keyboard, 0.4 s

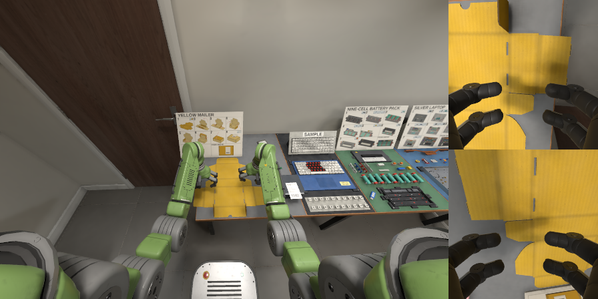R 139 731 431, -14 99 10, -99 -13 -4, 49, tips 18 -32 131, 18 32 131, -18 32 130, -18 -32 130. L -98 732 390, 14 98 -10, -99 14 -3, 48, tips 18 32 131, 18 -32 131, -18 -32 131, -18 32 131. Base. Camera 810, 0 75 66, 100 0 0

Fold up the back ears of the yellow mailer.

R> d2 f10 w5 L> d2 f10 w5
